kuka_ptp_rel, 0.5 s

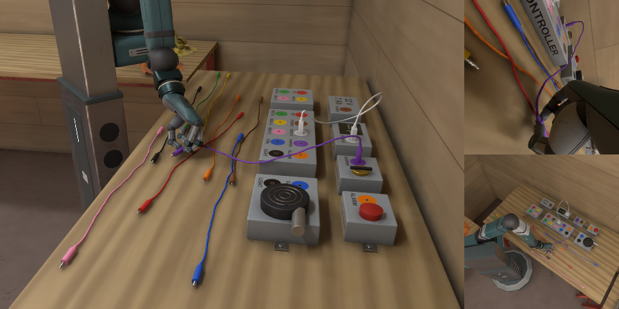R joints 102 42 128 -35 -42, -55 -485 13, -45 -17 -88, 34 -94 1, 1, tips 18 35 106, 18 58 107, 6 45 63. Torso joints 681. Base. Camera -498 -1288 481, 53 71 -46, 80 -60 0

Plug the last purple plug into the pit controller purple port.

PTP_REL {A1 0.19, A2 1.59, A3 -1.21, A4 0.94, A5 1.91}
GRIP(1.7)
SET_thumb({thumb_x -0.2, thumb_y -4.3, thumb_z 1.5})
SET_index({index_x -0.4, index_y 4.7, index_z 1.9})
